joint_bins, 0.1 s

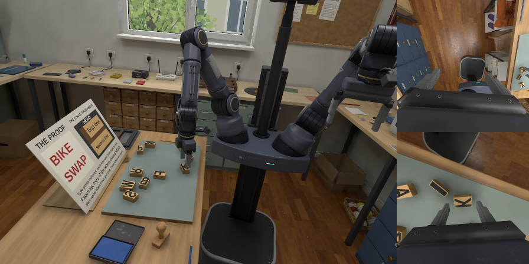R joints 27 18 9 128 -41 35 -111, 324 -307 69, 0 0 -100, 80 60 0, 64. L joints -16 15 0 69 -20 101 13, 443 220 414, 0 0 -100, 0 -100 0, 110. Torso joints 573. Base. Camera 1176 -52 667, -87 -21 -45, -28 96 8

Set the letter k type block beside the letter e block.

127 132 126 128 124 125 131 149 128 128 128 128 128 128 128 255 128 128 128 128
